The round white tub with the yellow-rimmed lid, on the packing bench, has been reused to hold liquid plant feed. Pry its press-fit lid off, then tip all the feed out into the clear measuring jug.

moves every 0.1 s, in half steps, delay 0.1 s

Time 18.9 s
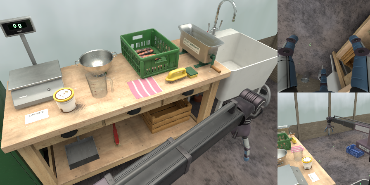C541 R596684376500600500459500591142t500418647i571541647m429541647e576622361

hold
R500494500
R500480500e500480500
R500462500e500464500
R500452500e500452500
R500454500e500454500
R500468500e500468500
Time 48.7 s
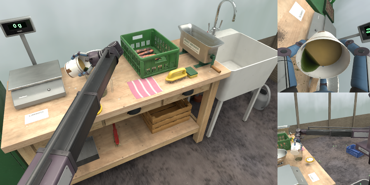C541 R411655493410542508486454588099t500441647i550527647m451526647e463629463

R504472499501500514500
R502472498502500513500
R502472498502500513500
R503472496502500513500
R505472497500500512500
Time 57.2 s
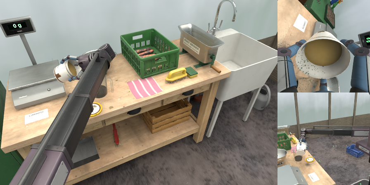C541 R401656475414551507482457588099t500441647i551527647m451526647e451624446

R476570475496500455500t499510500m520494498
R478566474496500455500t499510500i485492499
R478562476496500455500t499510500
R478560476496500455500t499510500
R478554478496500457500t499510500
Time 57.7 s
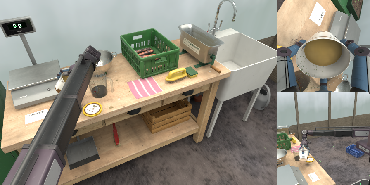C541 R396672470437578505468469589099t500441647i551527647m451526647e434624441

R480548478496500457500t499510500
R480542478496500457500t499510500
R479538480496500455500t499510500
R479532480496500455500t499510500
R479524480496500455500
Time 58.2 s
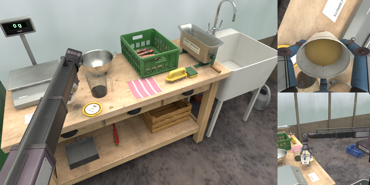C541 R392682465468595502460484590099t500441647i551527647m452527647e414624439

R479518480496500455500
R479512482496500457500
R482506485496500465500
R490502490498500475500t499510500i483493499m518492498
hold
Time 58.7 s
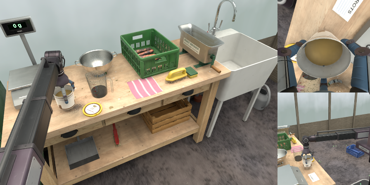C541 R389685462497600500457499590099t500442647i552527647m452527647e395623437

hold
hold
R500498498500500500500
hold
hold
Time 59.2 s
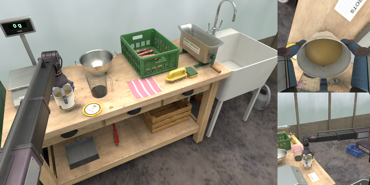C541 R389685461500600500457500590099t500442647i552527647m452527647e394624437

R500506498t499509500i482493499m518490498e498510502
R500518500e498524502
R500534500e498536502
R500538500e500544502
R500530498e500536500
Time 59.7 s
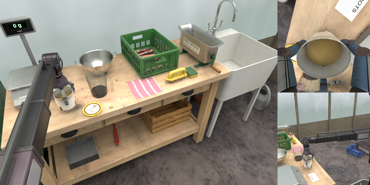C541 R389690462500600500457500590099t500442647i552528647m452527647e394628437

Re500520500
hold
hold
hold
R500504500t499508500i486495499m514493499
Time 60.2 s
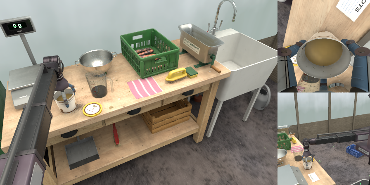C541 R389692461500600500457500590099t500442647i552528647m452527647e394630436

Rt500503500i495498500m505497500
Rt500499500i501500500m499500500
R502500500i501500500m499501500
Rt500498500i501501500m499501500
Rt500498500i501501500m498501500
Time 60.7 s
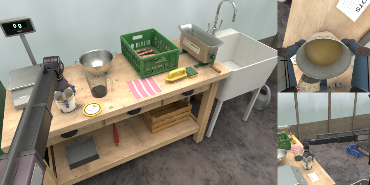C541 R389692461499600500457500590103t500440647i554529646m450528646e394631437

R500500500t500495500i504503500m495503500
Rt500491500i509507500m489507500
Rt500487500i513509500m486509500
Ri511508500m487508500
Rt500492500i505504500m492505500
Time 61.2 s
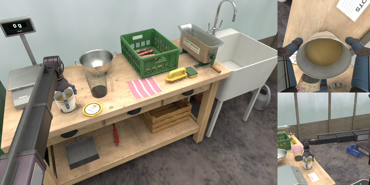C541 R389692461499600500457500590134t500426647i567538647m436536647e394631437

Rt500496500
hold
hold
hold
hold
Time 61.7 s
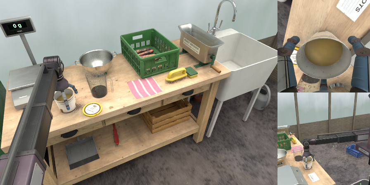C541 R389692461499600500457500590140t500422647i568539647m432539647e394631437

hold
R500492500e498494500
R500480500e498480500
R500460500e498464500
R500444500e498452500
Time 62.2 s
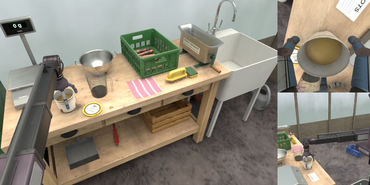C541 R389690461500600500457500590140t500422647i568539647m432539647e394628437

R500430500e500444500
R500430500e500446500
R502432498e500446500
R502432498e500446500
R502432498e498446500
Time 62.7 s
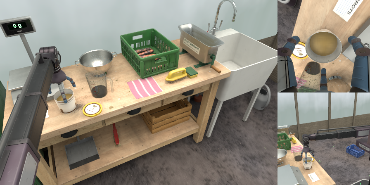C541 R389677461499600500457500590140t500422647i568539647m432539647e394615437

R500432500e498446502
R500438500e498446502
R500452500e498452502
hold
R500490500
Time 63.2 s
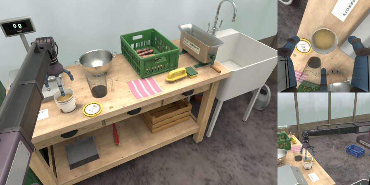C541 R389666461500600500457500590140t500422647i568539647m432539647e394604437

hold
hold
hold
hold
hold
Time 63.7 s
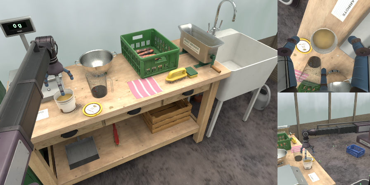C541 R389666461499600500457500590140t500422647i568539647m432539647e394604437

hold
hold
hold
hold
hold
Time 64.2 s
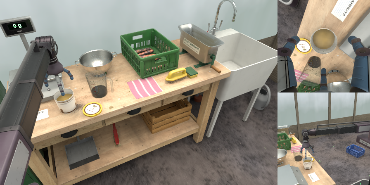C541 R389666461499600500457500590140t500422647i568539647m432539647e394604437

hold
hold
hold
hold
hold
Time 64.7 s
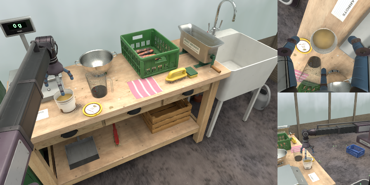C541 R389666461499600500457500590140t500422647i568539647m432539647e394604437

hold
